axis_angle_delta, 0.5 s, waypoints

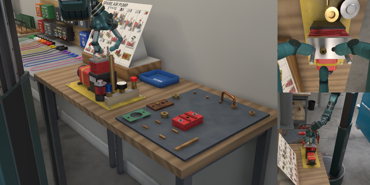R 77 537 165, -1 0 -100, -99 -15 0, 47, tips 0 -29 136, 26 15 136, -32 19 141. Base. Camera 253 -648 468, -3 93 -38, 100 2 -3

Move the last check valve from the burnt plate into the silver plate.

position: 0.0 0.0 1.3; rotation: -0.69 0.03 -0.72 0.1; gripper: 4.3; thumb: 0.0 0.0 0.0; index: 0.0 0.0 0.0; middle: 0.7 -0.4 -0.4
base: 0.0 0.0 0.0
